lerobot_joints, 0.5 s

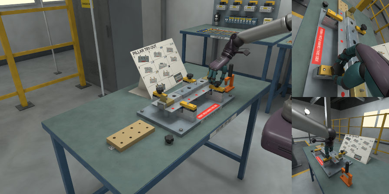R joints 72 47 61 96 -4 57 -87, 485 -125 108, 0 0 -100, 37 93 0, 29, tips 15 24 124, 24 67 125, 6 69 125, -10 40 61, -21 40 55. Torso joints 686. Base. Camera -56 916 591, 65 -62 -45, -70 -71 -4
{"j1.pos": 72.2, "j2.pos": 46.8, "j3.pos": 61.5, "j4.pos": 95.6, "j5.pos": -3.7, "j6.pos": 56.8, "j7.pos": -87.3, "grip.pos": 30, "thumb_x.pos": 14.9, "thumb_y.pos": 24.0, "thumb_z.pos": 124.1, "index_x.pos": 24.0, "index_y.pos": 66.9, "index_z.pos": 125.3, "middle_x.pos": 6.1, "middle_y.pos": 68.6, "middle_z.pos": 124.7, "ring_x.pos": -9.6, "ring_y.pos": 40.1, "ring_z.pos": 60.6, "little_x.pos": -20.8, "little_y.pos": 40.4, "little_z.pos": 54.9, "t1.pos": 685.6, "forward.pos": 0.0, "left.pos": 0.0, "turn_left.pos": 0.0}

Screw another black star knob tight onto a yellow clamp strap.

{"j1.pos": 66.5, "j2.pos": 22.1, "j3.pos": 47.0, "j4.pos": 117.7, "j5.pos": 11.9, "j6.pos": 15.4, "j7.pos": -43.8, "grip.pos": 13, "thumb_x.pos": 19.9, "thumb_y.pos": 55.1, "thumb_z.pos": 112.9, "index_x.pos": 21.5, "index_y.pos": 50.3, "index_z.pos": 120.3, "middle_x.pos": 5.5, "middle_y.pos": 53.7, "middle_z.pos": 119.8, "ring_x.pos": -9.5, "ring_y.pos": 41.2, "ring_z.pos": 56.7, "little_x.pos": -21.3, "little_y.pos": 41.7, "little_z.pos": 51.6, "t1.pos": 685.5, "forward.pos": 0.0, "left.pos": -0.2, "turn_left.pos": 0.0}
